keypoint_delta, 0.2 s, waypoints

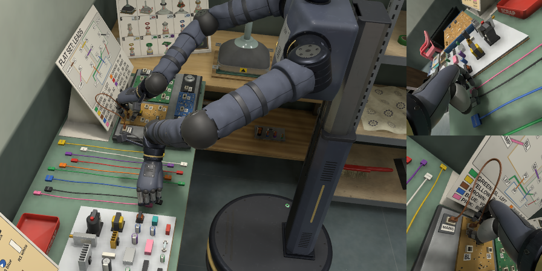R -198 1081 1342, -2 99 16, -92 -8 37, 12, tips 15 28 124, 15 66 126, 6 44 74, -10 41 66, -22 39 60. L -103 1121 979, 0 100 0, 10 0 99, 2, tips 17 -35 106, 18 -60 109, 7 -44 74, -10 -40 66, -21 -39 60. Base. Camera 1899, 5 65 76, 100 -7 0

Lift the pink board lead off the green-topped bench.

R501500499504501499496500502t501500500i500500500m500500501r500500500l500500500 L521492492499499497500499506t500500499i500501499m500501499r500500499l500500499 B500500500
